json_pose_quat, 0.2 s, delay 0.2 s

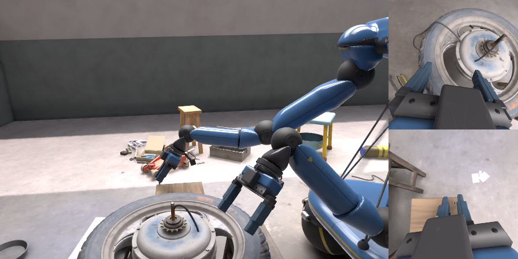R 793 -366 282, 57 8 -82, 14 -99 0, 20. L 581 124 404, 63 29 -72, 42 -91 0, 94. Camera 721 665 785, -8 -96 -28, -100 9 -3
{"right": {"position": [0.793, -0.366, 0.282], "rotation": [0.022, -0.951, -0.066, -0.302], "gripper": 0.020}, "left": {"position": [0.581, 0.124, 0.404], "rotation": [0.079, -0.906, -0.198, -0.366], "gripper": 0.094}}

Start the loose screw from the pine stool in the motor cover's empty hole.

{"right": {"position": [0.796, -0.366, 0.271]}}
